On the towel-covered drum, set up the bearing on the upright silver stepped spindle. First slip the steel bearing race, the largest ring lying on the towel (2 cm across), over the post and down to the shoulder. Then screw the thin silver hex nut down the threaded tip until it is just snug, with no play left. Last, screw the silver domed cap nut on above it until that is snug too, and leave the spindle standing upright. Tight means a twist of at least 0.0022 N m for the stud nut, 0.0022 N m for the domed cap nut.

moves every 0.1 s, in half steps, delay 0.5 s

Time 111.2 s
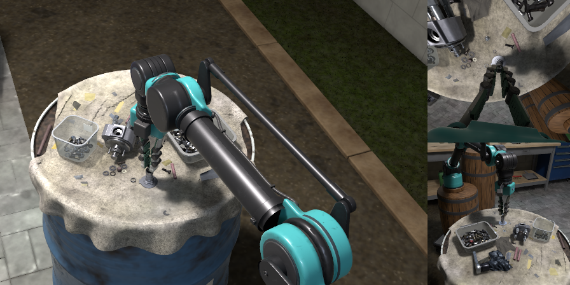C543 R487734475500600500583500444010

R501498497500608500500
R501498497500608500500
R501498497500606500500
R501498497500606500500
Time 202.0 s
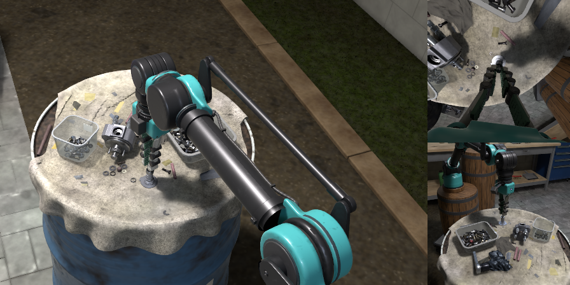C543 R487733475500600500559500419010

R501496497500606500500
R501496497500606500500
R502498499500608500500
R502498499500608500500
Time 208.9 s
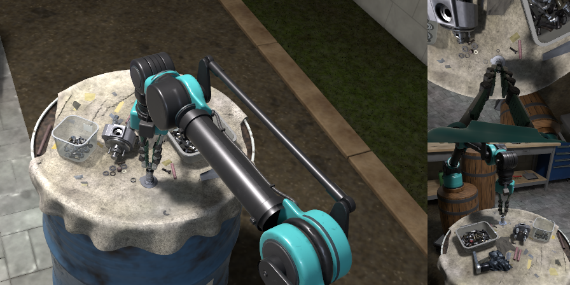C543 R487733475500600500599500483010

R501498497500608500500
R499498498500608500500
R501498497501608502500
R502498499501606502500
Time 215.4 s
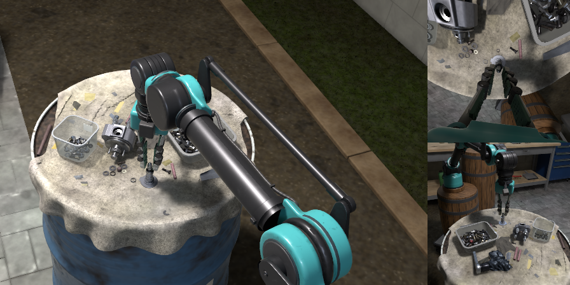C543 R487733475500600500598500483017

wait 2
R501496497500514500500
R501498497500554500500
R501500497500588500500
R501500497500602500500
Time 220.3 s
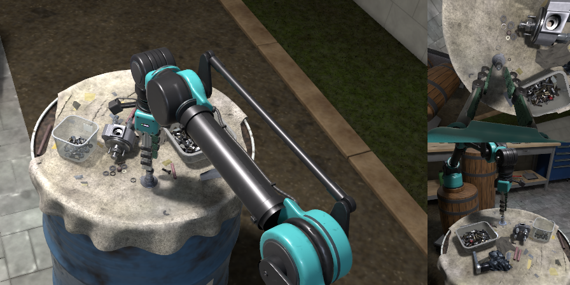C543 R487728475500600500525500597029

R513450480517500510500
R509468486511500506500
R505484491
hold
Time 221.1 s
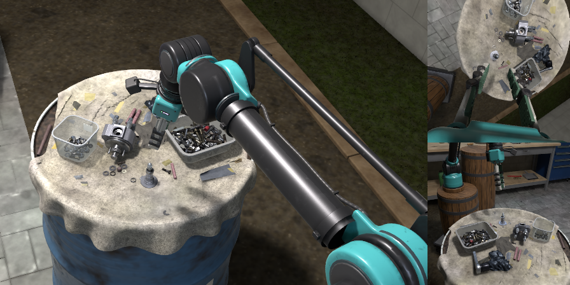C543 R492701466483595527526478594044

hold
hold
hold
hold
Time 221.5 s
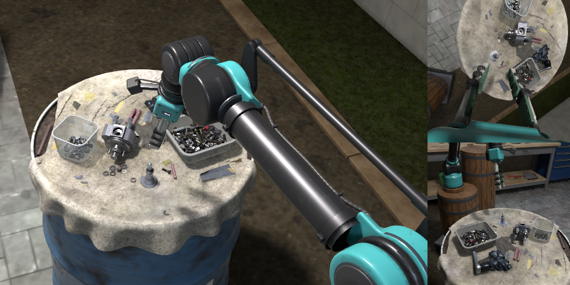C543 R493701466483595527527478594044

hold
hold
hold
hold
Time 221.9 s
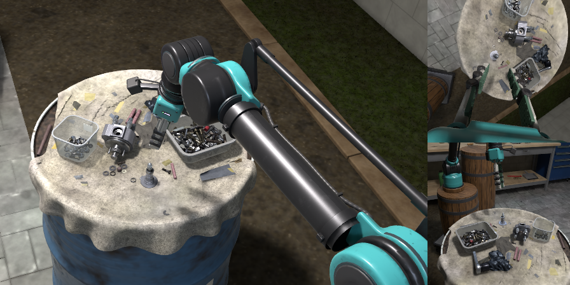C543 R493701466483595527527478594044

done
